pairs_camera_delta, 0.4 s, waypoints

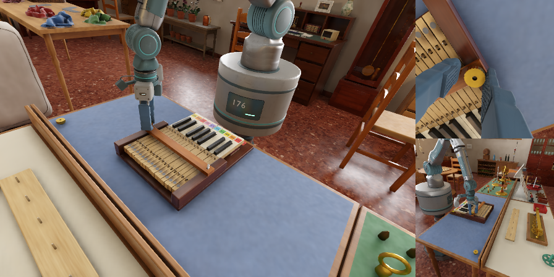R -197 -61 703, -10 79 60, -6 -61 79, 36. Base. Camera 1196, 10 -79 -60

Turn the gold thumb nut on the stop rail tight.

position x=+0 y=+0 z=+0 rotation rx=+0.0 ry=+0.1 rz=+0.1 grip=-36 | base forward=+0 left=+0 turn_left=+0.0
